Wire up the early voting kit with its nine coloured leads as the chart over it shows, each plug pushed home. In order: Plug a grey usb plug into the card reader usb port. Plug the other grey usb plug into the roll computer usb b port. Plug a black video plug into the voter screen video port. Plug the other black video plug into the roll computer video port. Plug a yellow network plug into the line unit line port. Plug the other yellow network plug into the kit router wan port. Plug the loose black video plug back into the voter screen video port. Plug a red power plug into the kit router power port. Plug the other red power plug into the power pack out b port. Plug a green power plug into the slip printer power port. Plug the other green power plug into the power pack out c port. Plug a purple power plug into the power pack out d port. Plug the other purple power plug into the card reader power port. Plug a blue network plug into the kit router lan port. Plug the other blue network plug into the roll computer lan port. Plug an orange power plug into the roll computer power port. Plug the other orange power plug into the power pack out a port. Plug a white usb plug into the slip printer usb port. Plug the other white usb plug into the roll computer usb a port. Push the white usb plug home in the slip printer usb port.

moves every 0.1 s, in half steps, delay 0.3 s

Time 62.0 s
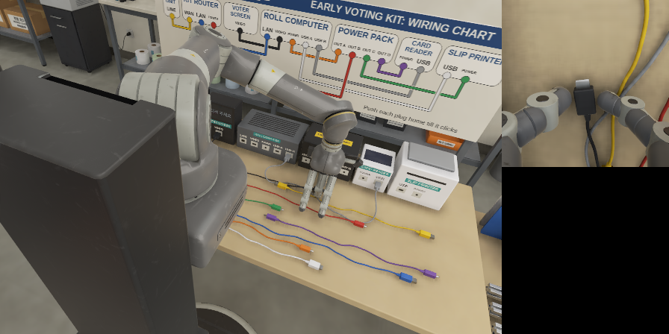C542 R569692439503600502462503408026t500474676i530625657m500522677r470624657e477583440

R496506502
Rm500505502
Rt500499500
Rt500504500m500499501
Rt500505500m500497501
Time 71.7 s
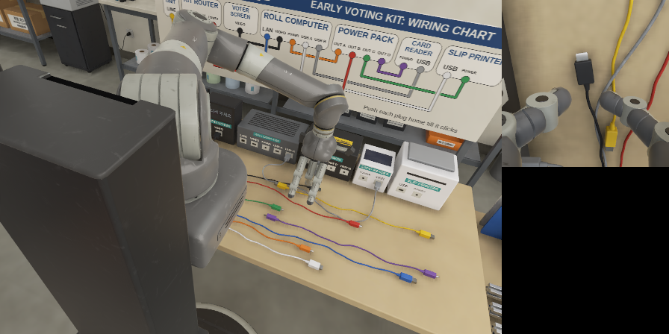C542 R562684442503600501456502410028t500474675i530625657m500525678r470624657e469576441

R502522497
R501516498
R500514500
R500512500
R500510500
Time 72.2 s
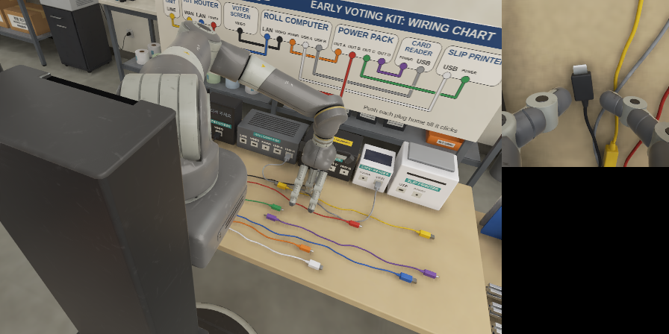C542 R563691441503600501458502409028t500474675i530625657m500525678r470624657e471581441

hold
Rt500504500m500497501
hold
hold
Rt500504501m500497501
Rt500504501m500497501
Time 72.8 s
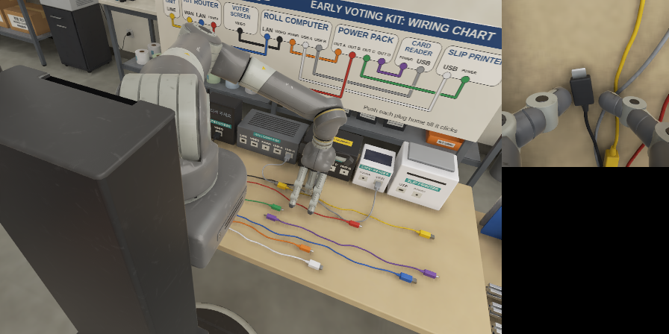C542 R563692441502600501458502409026t500474675i530625657m500524677r470624657e472582441

Rm500496501
Rt500501500m500499500
Rt500505498i500499501m500493498r500499501
Rt500510496i500495504m500486495r500495504
Rt500513495i500493506m500481493r500493506
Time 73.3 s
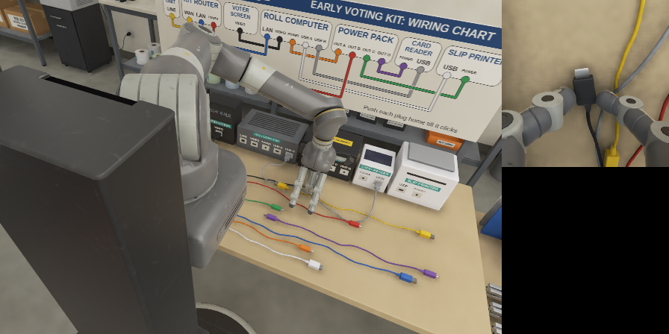C542 R563692441503600501458502409020t500478676i530625657m500521678r470624657e472582441

Ri500493506r500492506
Ri500492506r500492506
Ri500492506r500492506
Ri500492506r500492505
Ri500492505r500492505
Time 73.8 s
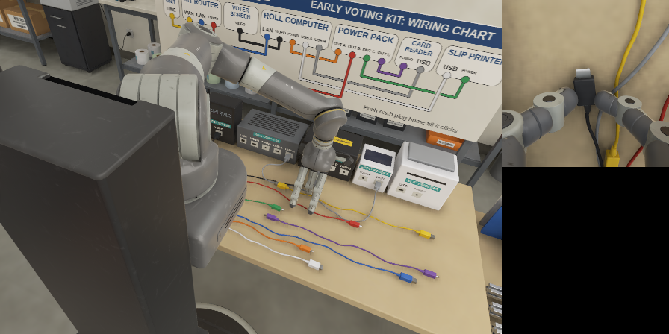C542 R563692441503600501458502409016t500480675i530618663m500519677r470617663e472582441

R499504502i500492505r500492505
R499500502i500495503r500492504
R499492502i500494503r500492504
R499482502r500493504
R493466503
